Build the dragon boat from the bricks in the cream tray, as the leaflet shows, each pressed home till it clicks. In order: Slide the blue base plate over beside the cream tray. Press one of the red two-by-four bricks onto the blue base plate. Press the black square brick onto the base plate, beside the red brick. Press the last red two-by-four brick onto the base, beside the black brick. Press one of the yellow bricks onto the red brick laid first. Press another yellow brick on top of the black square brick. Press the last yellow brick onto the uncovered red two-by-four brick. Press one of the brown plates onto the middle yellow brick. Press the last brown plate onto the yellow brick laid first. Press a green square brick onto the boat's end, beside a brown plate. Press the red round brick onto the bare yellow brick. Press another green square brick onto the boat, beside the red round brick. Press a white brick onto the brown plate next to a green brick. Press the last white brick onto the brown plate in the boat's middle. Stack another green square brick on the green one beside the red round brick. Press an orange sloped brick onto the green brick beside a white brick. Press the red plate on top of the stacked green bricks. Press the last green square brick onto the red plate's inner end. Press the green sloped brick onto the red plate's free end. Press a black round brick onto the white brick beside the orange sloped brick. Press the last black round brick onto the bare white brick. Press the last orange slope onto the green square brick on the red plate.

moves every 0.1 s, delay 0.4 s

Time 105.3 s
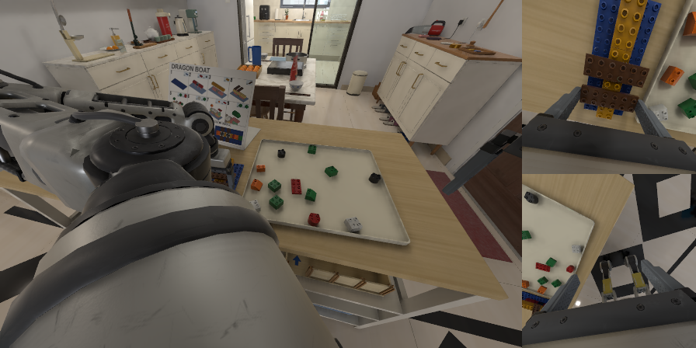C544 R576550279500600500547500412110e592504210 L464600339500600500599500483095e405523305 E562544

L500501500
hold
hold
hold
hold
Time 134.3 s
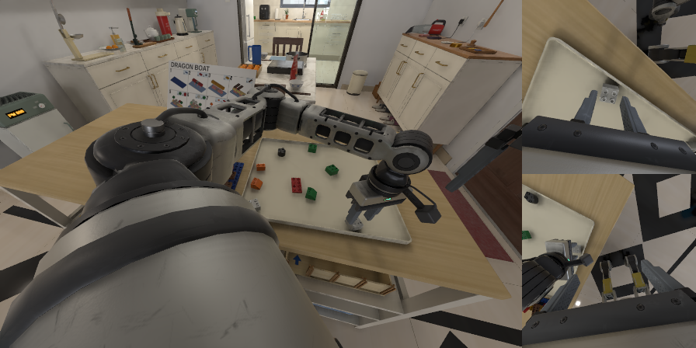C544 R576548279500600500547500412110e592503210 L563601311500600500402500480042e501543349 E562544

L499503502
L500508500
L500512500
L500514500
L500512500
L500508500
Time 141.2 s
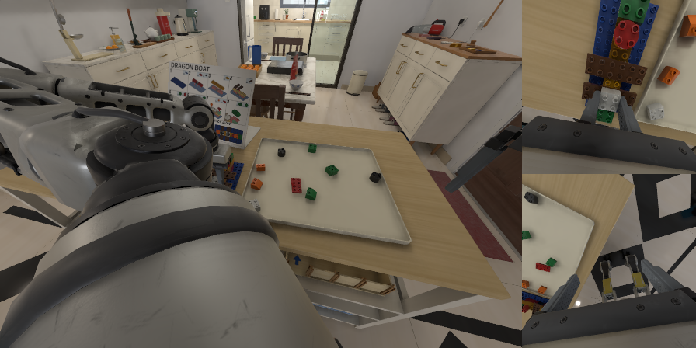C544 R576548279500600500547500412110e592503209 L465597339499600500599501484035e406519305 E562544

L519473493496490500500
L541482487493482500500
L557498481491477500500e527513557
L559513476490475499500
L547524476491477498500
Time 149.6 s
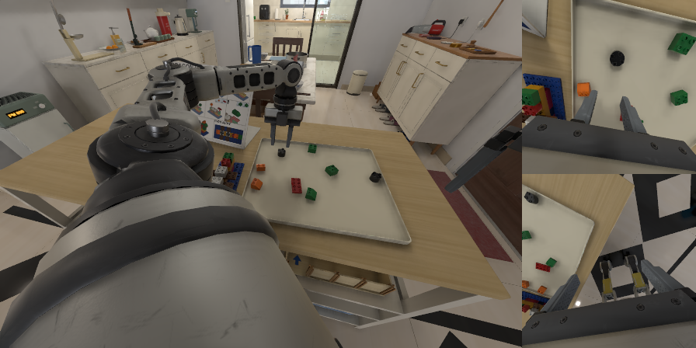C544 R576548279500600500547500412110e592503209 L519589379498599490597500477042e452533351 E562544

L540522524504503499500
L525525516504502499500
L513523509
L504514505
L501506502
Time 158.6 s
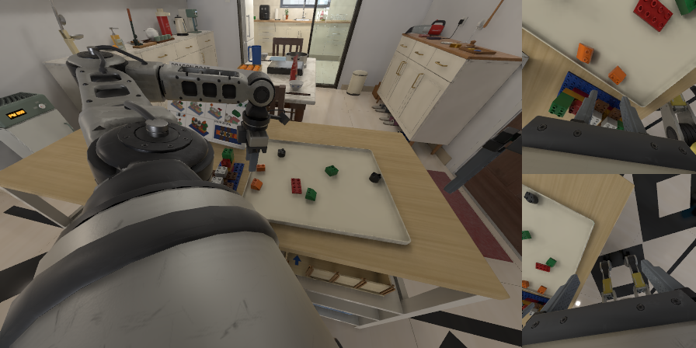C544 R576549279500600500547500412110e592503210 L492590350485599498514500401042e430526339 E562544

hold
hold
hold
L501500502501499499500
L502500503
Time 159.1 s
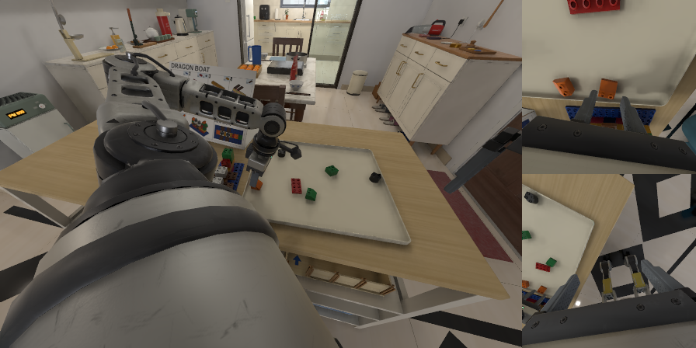C544 R576549279500600500547500412110e592503209 L495602348480598507465499406042e436528344 E562544

L501504503500499500500
L500508501
L500512500
L500513500
L500511500
L500508500
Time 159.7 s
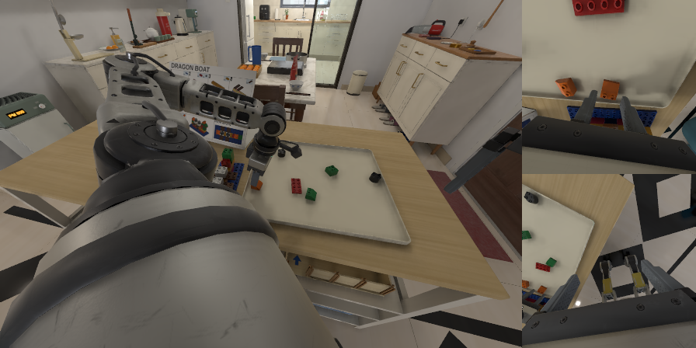C544 R576549279500600500547500412110e592503209 L496602349481598507467501406042e437528344 E562544

hold
hold
hold
L500500500500500500460
L500500500500500500460
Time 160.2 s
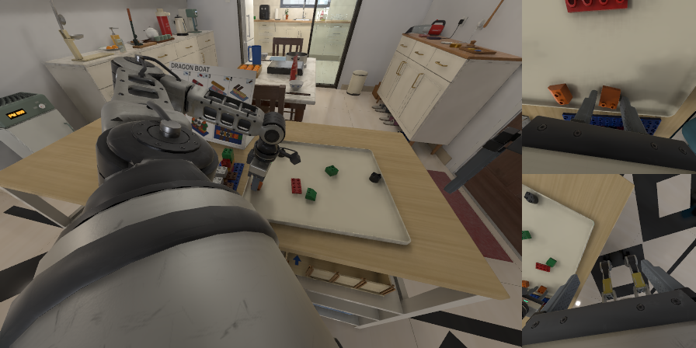C544 R576549279500600500547500412110e592503209 L495608349481598507467500406042e438529345 E562544

L500500500500500500460
hold
L500491500500498500500
L499476500500494500500
L496464497500483500500
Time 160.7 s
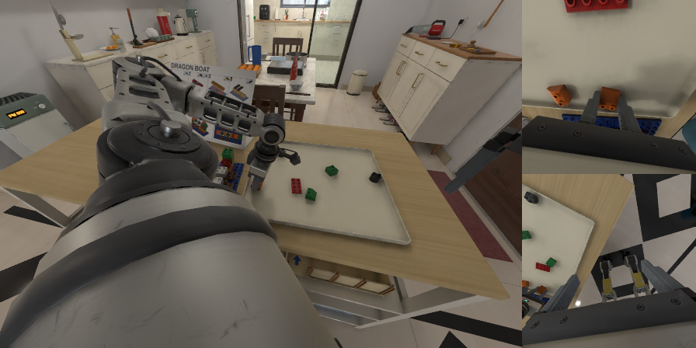C544 R576549279500600500547500412110e592503209 L496608349481598507467500406031e438529345 E562544

L491460494500467500500e485495491
L484465489500456500500e478496486
L475473484499452500500
L467483481499451500500
L464491479499451500500
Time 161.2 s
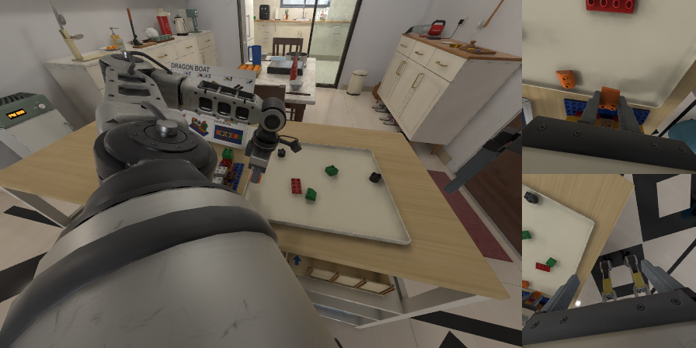C544 R576549279500600500547500412110e592503210 L494597348480598504484501401031e436528344 E562544

L463496478499452500500e463490456
L463499479499452500500e465491450
L467502481500454500500e470491449
L471506483500459500500e476492451
L480508488500470500500e487495466
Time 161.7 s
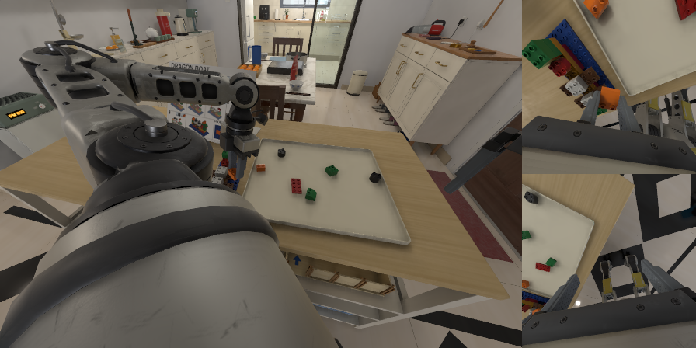C544 R576549279500600500547500412110e592503209 L479587339485598487566500425031e420523330 E562544

L491507495499486500500e494498485
L498506499
L500505501
L500504500
L500503500
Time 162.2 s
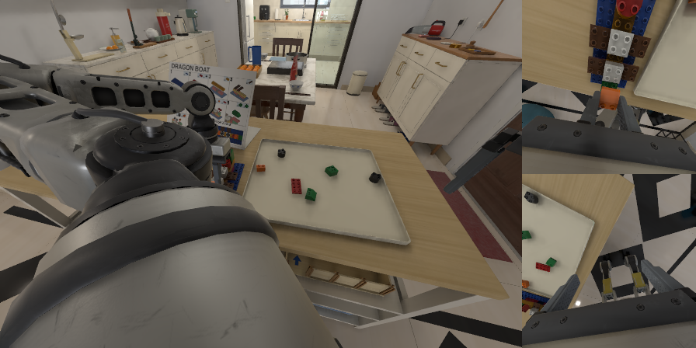C544 R576549279500600500547500412110e592503210 L465589330498598480599499486031e406519306 E562544

L500502500
L500502500
hold
hold
hold
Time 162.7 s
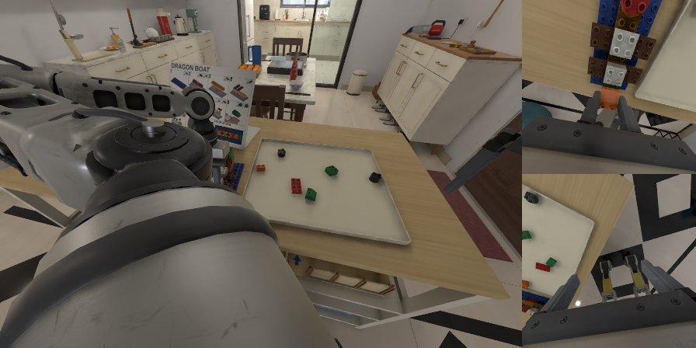C544 R576549279500600500547500412110e592503209 L465591330498598479599499486031e406519305 E562544

L500501501
L500501503
L501502503
L501503502
L500504501
L500505500
L500506500
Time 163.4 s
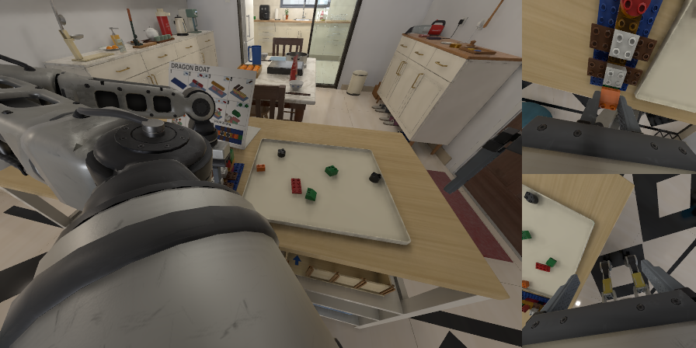C544 R576549279500600500547500412110e592503209 L465592331498598479599499486031e406519306 E562544

L500508500
L500509500500500500500
L500510500
L500513500
L500501501
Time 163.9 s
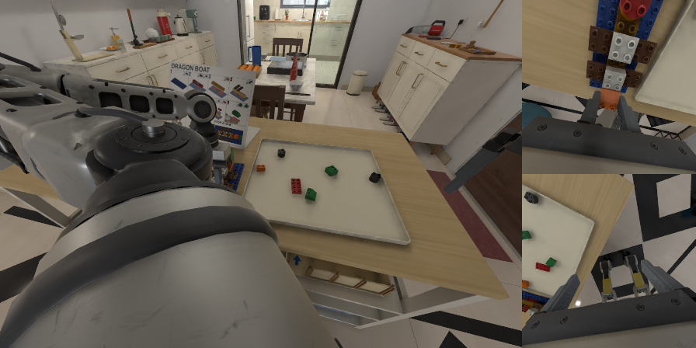C544 R576549279500600500547500412110e592503210 L465593331498598480599500486031e407519307 E562544

hold
L500500500
hold
hold
hold
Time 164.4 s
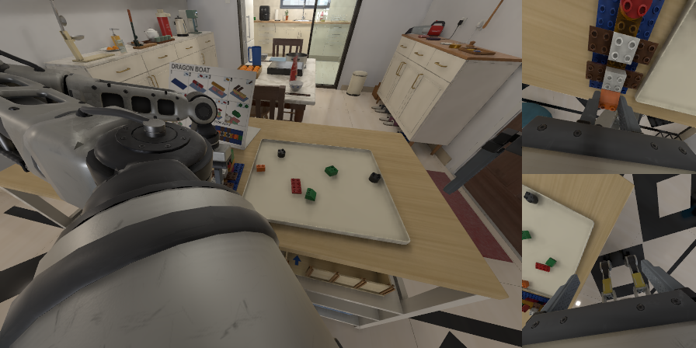C544 R576549279500600500547500412110e592504210 L465594331497598479599500486031e407519308 E562544

L500500499500500500511
hold
hold
hold
L501493501501500500500
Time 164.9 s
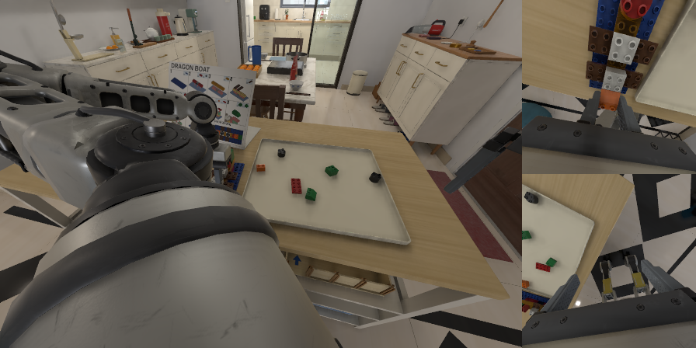C544 R576549279500600500547500412110e592503209 L465594331497598479599500486033e407519308 E562544

L505480502
L517476504502500500500
L538484509503499500500e514507535
L554493514504498499500e528513554
L561498516505498499500e539513560
L562500515505498499500e546514557
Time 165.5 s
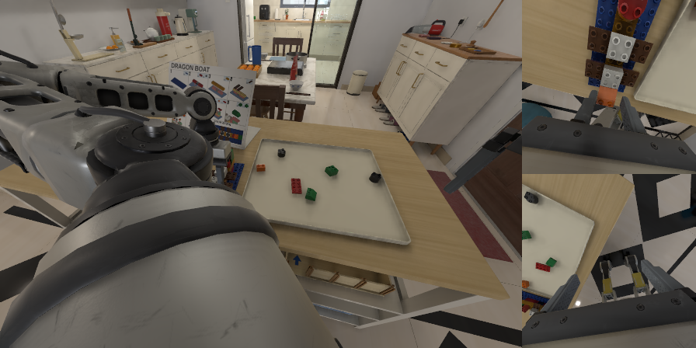C544 R576549279500600500547500412110e592503209 L466590331497598480599500486042e407518307 E562544

L562501515505498499500e552518552
L562504516505498499500
L562508516505498499500
L557515514505498499500
L550524513505498499500
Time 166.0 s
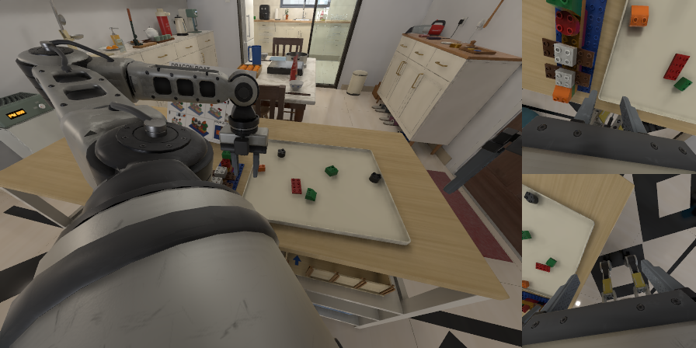C544 R576549279500600500547500412110e592503209 L492586338498599488599500488042e422524332 E562544

L537530511505498499500
L521532507504499499500
L508526503503500499500
L502514502
L500505501
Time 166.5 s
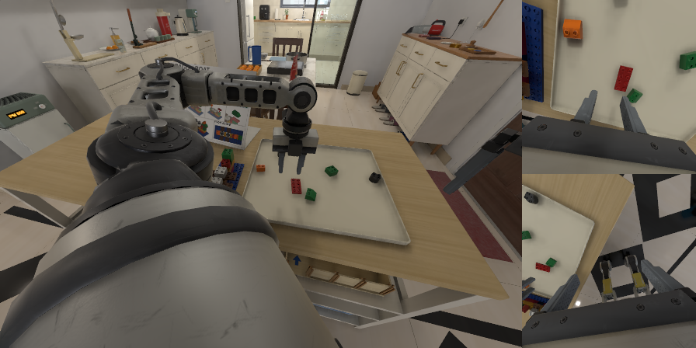C544 R576549279500600500547500412110e592504209 L523592346499600496600500492042e451533351 E562544

hold
hold
hold
L499505501
L499511502500500501500
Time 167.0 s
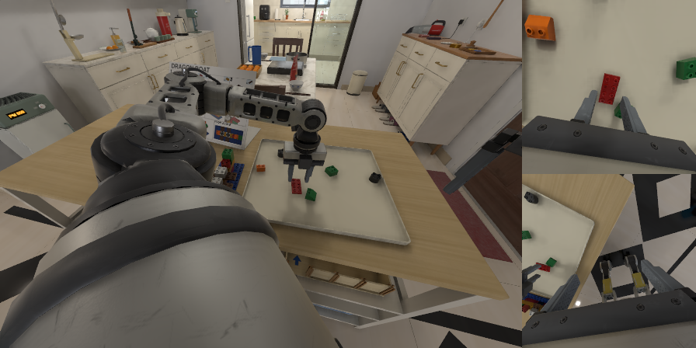C544 R576549279500600500547500412110e592504209 L529602348500600500600500493042e458537352 E562544

L499515502
L500516501
L500514500
L500510500
hold
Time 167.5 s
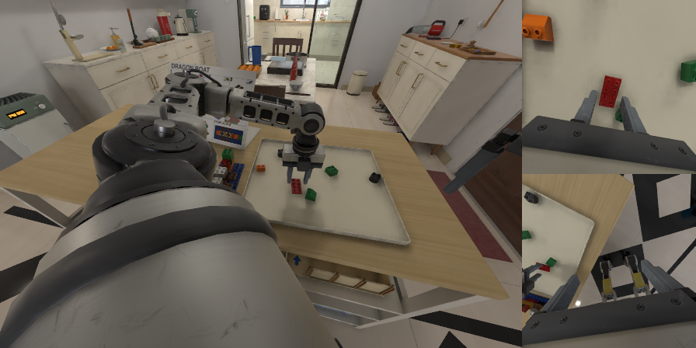C544 R576549279500600500547500412110e592504209 L529605348499600500600501493042e458537352 E562544

hold
hold
L500500500500500500460
L500500500500499500460
L500500500500500500469
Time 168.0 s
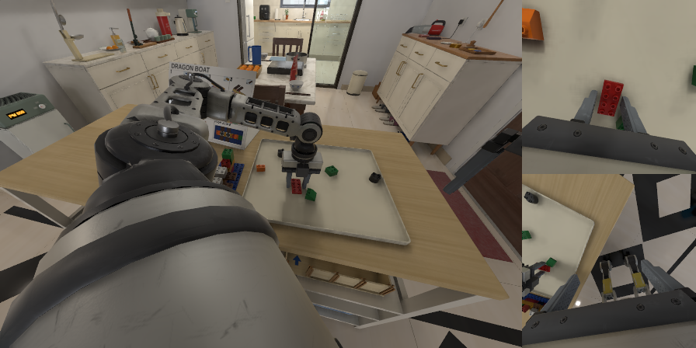C544 R576549279500600500547500412110e592504209 L528610348499600500600501493042e459539353 E562544

hold
L500491500
L500476500
L495461502
L485452505
